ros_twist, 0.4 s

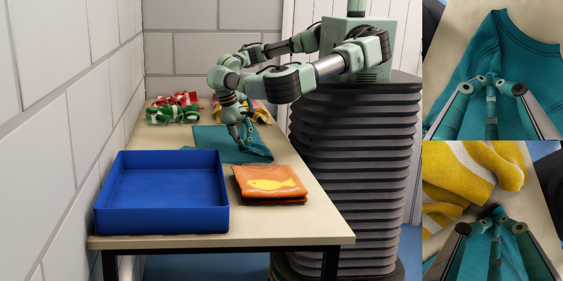R 380 -161 29, -31 -1 -95, -43 89 13, 0, tips 0 -8 147, 9 2 147, 1 7 143. L 429 147 34, -33 -1 -94, 33 93 -13, 0, tips 0 7 148, 9 -4 148, -4 -6 146. Base. Camera 619 1540 506, -6 -95 -31, -100 6 1

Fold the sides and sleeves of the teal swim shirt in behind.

right_twist: {linear: {x: 0.017, y: -0.001, z: -0.005}, angular: {x: 0.01, y: -0.18, z: -0.01}}
right_gripper: {position: 0.047}
right_thumb: {thumb_x: 0.000, thumb_y: 0.000, thumb_z: 0.000}
right_index: {index_x: 0.000, index_y: 0.000, index_z: 0.000}
right_middle: {middle_x: 0.000, middle_y: 0.000, middle_z: 0.000}
left_twist: {linear: {x: 0.023, y: -0.002, z: -0.011}, angular: {x: 0.02, y: -0.22, z: 0.05}}
left_gripper: {position: 0.053}
left_thumb: {thumb_x: 0.000, thumb_y: 0.000, thumb_z: 0.000}
left_index: {index_x: 0.000, index_y: 0.000, index_z: 0.000}
left_middle: {middle_x: 0.000, middle_y: 0.000, middle_z: 0.000}
cmd_vel: {linear: {x: 0.000, y: 0.000}, angular: {z: 0.000}}
